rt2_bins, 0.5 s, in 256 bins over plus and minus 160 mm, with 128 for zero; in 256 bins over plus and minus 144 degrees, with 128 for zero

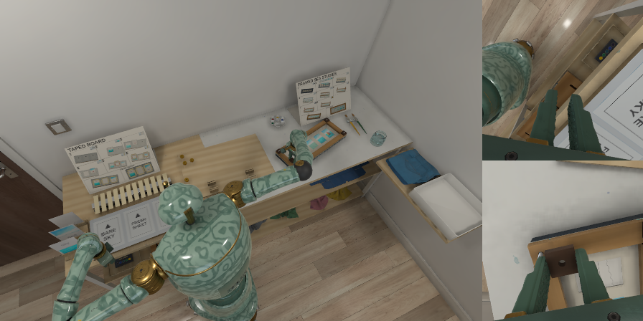R 93 -718 88, 0 0 -100, 99 -16 0, 29. L 342 328 146, 0 0 -100, 100 2 0, 14. Base. Camera -324 152 1382, 40 -41 -82, -73 -69 -1

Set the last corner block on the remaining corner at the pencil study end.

0 104 112 122 128 128 128 252 128 128 128 128 128 128 223 128 128 128
